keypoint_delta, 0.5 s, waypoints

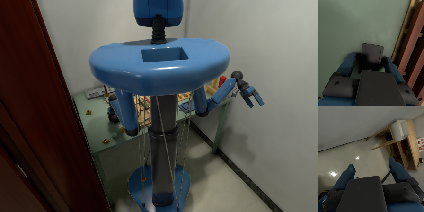R 629 760 991, 55 64 -53, 14 -70 -70, 94. L -369 1027 1180, -14 97 21, 83 0 55, 79. Base. Camera 1851, -1 61 79, 100 1 0

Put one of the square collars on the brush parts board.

R500500500 L489429498494504494491495499 B500500500
